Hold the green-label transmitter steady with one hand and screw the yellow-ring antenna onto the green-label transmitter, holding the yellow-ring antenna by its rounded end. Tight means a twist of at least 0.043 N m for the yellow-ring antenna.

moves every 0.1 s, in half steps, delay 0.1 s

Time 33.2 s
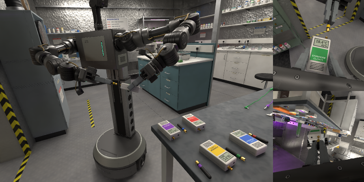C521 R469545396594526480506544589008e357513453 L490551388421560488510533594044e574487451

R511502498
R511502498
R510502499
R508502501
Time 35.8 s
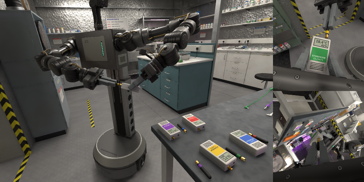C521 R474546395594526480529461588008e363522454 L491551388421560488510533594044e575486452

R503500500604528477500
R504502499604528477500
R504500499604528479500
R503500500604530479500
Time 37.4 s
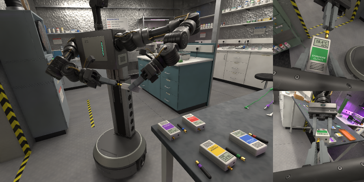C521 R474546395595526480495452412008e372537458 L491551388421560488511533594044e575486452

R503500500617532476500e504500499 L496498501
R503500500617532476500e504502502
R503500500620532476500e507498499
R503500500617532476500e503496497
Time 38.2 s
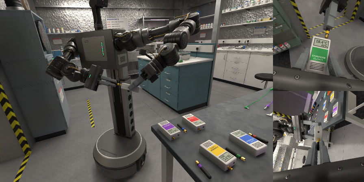C521 R474546395594526480468583454008e372537458 L491551388421560488511533594044e575486452

hold
hold
R503502500499500498510
R504502502499500498508
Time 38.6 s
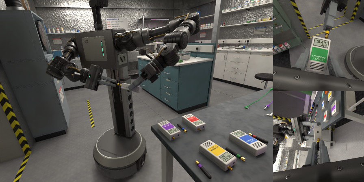C521 R474546395594526480468585458008e373537458 L491551388421560488511533594044e575486452

hold
hold
R499498498477494507500
R497498500436482515500
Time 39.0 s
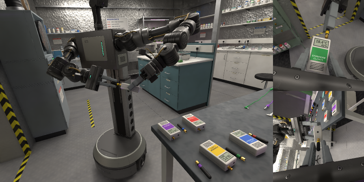C521 R475546395595525480468585457016e373538459 L490551388421559488510533594044e574486451

R497498500402472521500
R498500501388468523500e470468489
R498498501383468524500
R497498503385470525500
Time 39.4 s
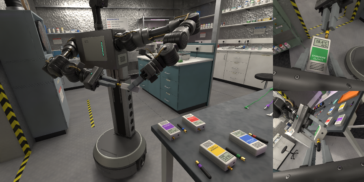C521 R475546395595526481472537412016e369533457 L490551388421560488510533594044e575487451

R498498501386470524500
R498500501386468524500
R497500500386468524500
R497500500386470524500
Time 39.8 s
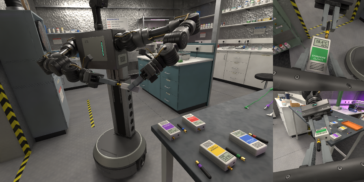C521 R474546395595526480492461408016e365527455 L490551388421560488510533594044e575487452

R498500501386470524500e488456492
R498498501386468524500
R498498501386468524500
R498500501388468523500
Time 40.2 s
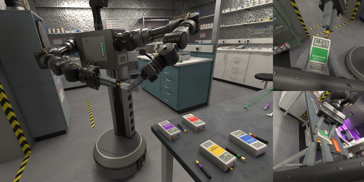C521 R474546395594526480517409461016e363518453 L490550388421560488510533594044e575486451

R498500501385468522500
R498498501386470524500
R498498501386470524500
R498498501386470524500e515458495
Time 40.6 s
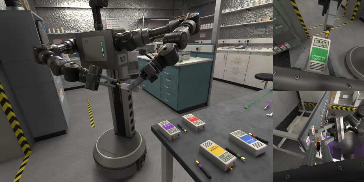C521 R474546395594526480532414539016e363511452 L490551388421560488510533594044e574486451

R498500501386468524500
R498500501386468524500e509476498
R498500501388468523500e502494499
R497500500388468523500e497504500
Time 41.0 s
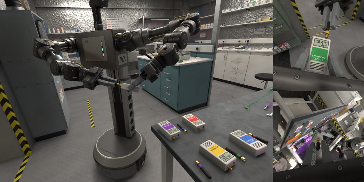C521 R474546395594526480527471592016e366504452 L490551388421559488510533594044e575487452

R497500500386468524500e497502500
R497498500386470524500e497496500
R498498501385468522500e502494499
R498498501385468522500e502496499
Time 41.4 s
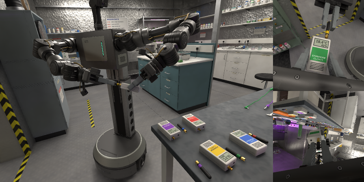C521 R473546395594526480506546589016e365504452 L490550388421560488510533594044e575487451

R498500501406474520500
R498498501448486510500
hold
R500500500498500501500
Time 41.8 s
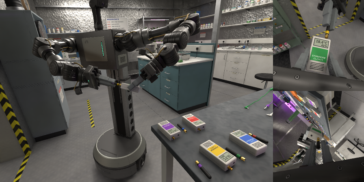C521 R473545395595526480489584554016e366503452 L490551388421560488510533594044e575487452

R500500500500500500484
hold
hold
hold
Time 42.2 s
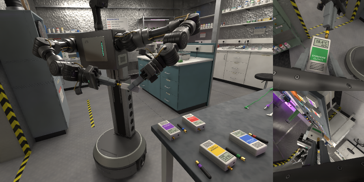C521 R473546395595526480489584553008e366503452 L490551388421560488511533594044e575487452

R498500501523506496500
R498500501563518488500
R500500500598528479500
R500500500611532476500
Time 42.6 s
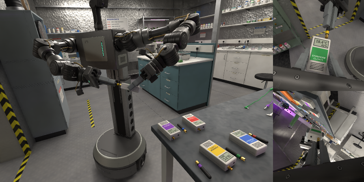C521 R473546395594526480497568574008e365504452 L490551388421559488510533594044e575487452

R498500501614532476500
R498500501615532475500
R498500501614532476500
R500500500614532476500
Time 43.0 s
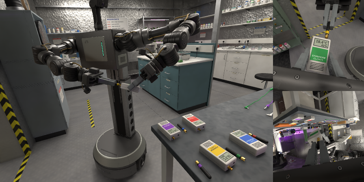C521 R473546395594526480522497598008e362512453 L490551388421560488511533594044e575487452

R500500500614530476500
R500500500614530476500
R500500500615532475500
R500500503614532476500
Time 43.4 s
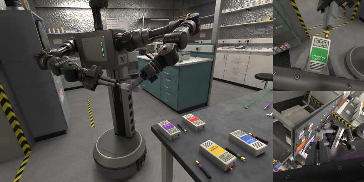C521 R473546395594526480533428562008e362520454 L490551388421560488511533594044e575487452

R500500503614532476500
R500500500614530476500
R500500500614530476500
R500500500614532476500
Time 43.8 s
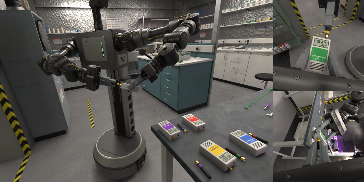C521 R473546395595526480524404487008e364528455 L490551388421560488511533594044e575487452

R500498500614532476500
R500498500614532476500
R500500500614532476500
R500500500614532476500
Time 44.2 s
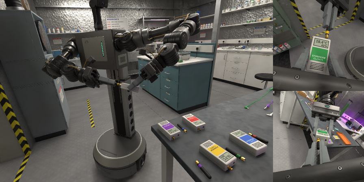C521 R473546395594526480500439421008e368534457 L490550388420559488511533594044e575487452

R500500500614530476500e516510507
R498498501614530476500e504500502
R498498501614532476500e497498500
R498500501614532476500e498502501
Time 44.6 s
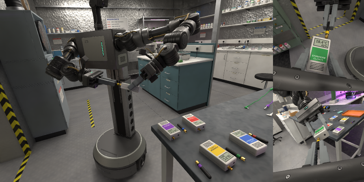C521 R473546395594526480477512404008e372537458 L490550388420559488510533594044e575487451

R500500500614532476500e500500500
R500500500614532476500e500500500
R500500500591526480500
R500498500551514488500
